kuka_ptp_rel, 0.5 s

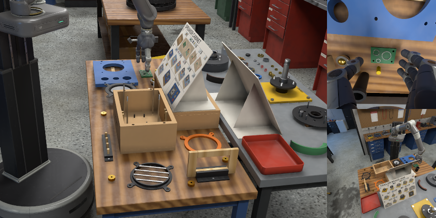R joints -47 61 16 89 -33 38 -70, 365 512 871, -2 2 -100, -70 71 2, 100, tips 0 -63 176, 30 61 178, 0 61 178, -30 61 178. Torso joints 917. Base. Camera 1523 -1221 1694, -45 76 -47, 85 53 5

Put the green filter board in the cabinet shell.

PTP_REL {A1 -1.26, A2 2.15, A3 -0.64, A4 -2.54, A5 0.05, A6 0.54, A7 1.08}
GRIP(101.7)
